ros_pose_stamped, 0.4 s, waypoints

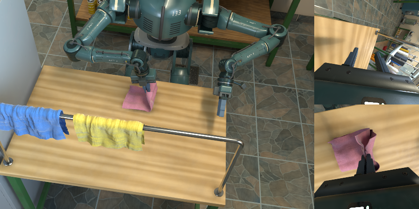R 363 -28 880, 0 23 -97, 0 97 23, 3. L 506 305 956, 76 -1 -65, 65 -1 76, 49. Base. Camera 1475 49 2210, -61 -1 -79, -11 99 7
right_pose: {position: {x: 0.3634, y: -0.0276, z: 0.8797}, orientation: {x: 0.000, y: -0.993, z: -0.115, w: 0.002}}
right_gripper: {position: 0.0028}
left_pose: {position: {x: 0.5060, y: 0.3051, z: 0.9561}, orientation: {x: 0.645, y: 0.639, z: 0.294, w: 0.298}}
left_gripper: {position: 0.0493}
base: {forward: 0.0000, left: 0.0000, turn_left: 0.000}

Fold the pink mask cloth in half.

right_pose: {position: {x: 0.3641, y: -0.0533, z: 0.8672}, orientation: {x: 0.000, y: -0.987, z: -0.163, w: 0.002}}
right_gripper: {position: 0.0021}
left_pose: {position: {x: 0.5060, y: 0.3052, z: 0.9560}, orientation: {x: 0.645, y: 0.639, z: 0.294, w: 0.298}}
